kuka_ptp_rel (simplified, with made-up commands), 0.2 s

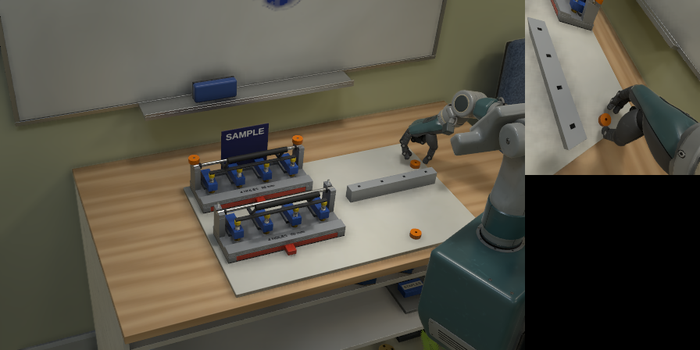R joints 79 79 -89 71 112 -47 -35, 545 -527 44, 0 0 -100, 96 28 0, 35, tips 15 22 124, 23 71 126, 6 71 125, -10 40 66, -22 39 60. Torso joints 567. Camera -320 953 1197, 56 -57 -60, -69 -72 4

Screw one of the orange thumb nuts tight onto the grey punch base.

PTP_REL {A1 -1.17, A2 -0.33, A3 -0.13, A4 -0.37, A5 0.73, A6 1.17, A7 -0.72}
GRIP(34.3)
